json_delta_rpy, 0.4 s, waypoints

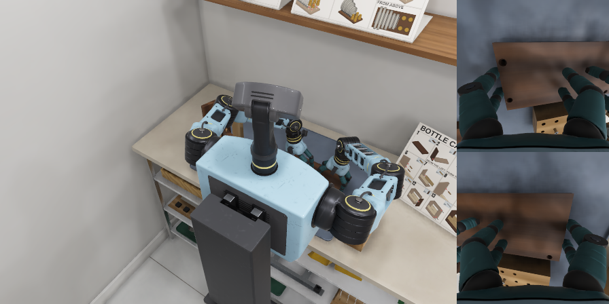R 534 -7 41, 0 20 -98, -2 -98 -20, 94, tips 19 -53 131, 19 57 131, -19 57 130, -19 -53 131. L 538 145 41, 0 -20 -98, -2 -98 20, 93, tips 19 53 131, 19 -57 131, -19 -56 130, -19 53 131. Base. Camera -510 -376 1291, 54 46 -71, 59 -80 -8

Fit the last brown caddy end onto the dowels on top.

{"right": {"position": {"x": -0.3, "y": 4.6, "z": 45.4}, "rotation": {"roll": 0.5, "pitch": -0.3, "yaw": 0.1}, "grip": 0.70, "thumb": {"thumb_x": 0.0, "thumb_y": -0.1, "thumb_z": 0.0}, "index": {"index_x": 0.0, "index_y": -13.9, "index_z": 1.0}, "middle": {"middle_x": 0.0, "middle_y": -15.0, "middle_z": 2.0}, "ring": {"ring_x": 0.0, "ring_y": -0.4, "ring_z": -0.1}}, "left": {"position": {"x": -1.6, "y": -4.3, "z": 45.5}, "rotation": {"roll": -0.8, "pitch": 0.1, "yaw": 0.4}, "grip": 0.70, "thumb": {"thumb_x": 0.0, "thumb_y": 0.1, "thumb_z": 0.0}, "index": {"index_x": 0.0, "index_y": 14.9, "index_z": 1.0}, "middle": {"middle_x": 0.0, "middle_y": 14.1, "middle_z": 2.1}, "ring": {"ring_x": 0.0, "ring_y": 0.2, "ring_z": 0.0}}, "base": {"forward": 0.1, "left": -0.3, "turn_left": 0.0}}
